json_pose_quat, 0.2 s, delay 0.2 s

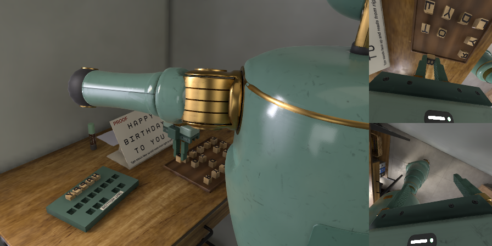R 273 -310 317, 0 0 -100, 0 -100 0, 110. L 361 314 75, 1 0 -100, -58 -82 -1, 19. Base. Camera -517 249 643, 89 6 -46, 8 -100 3
{"right": {"position": [0.273, -0.310, 0.317], "rotation": [0.000, -1.000, 0.001, -0.001], "gripper": 0.110}, "left": {"position": [0.361, 0.314, 0.075], "rotation": [0.002, -0.953, 0.303, -0.004], "gripper": 0.019}, "base": [0.000, 0.000, 0.000]}

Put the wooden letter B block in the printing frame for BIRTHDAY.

{"right": {"position": [0.272, -0.309, 0.317]}, "left": {"position": [0.327, 0.407, 0.087], "rotation": [0.000, -0.966, 0.259, -0.003], "gripper": 0.000}}
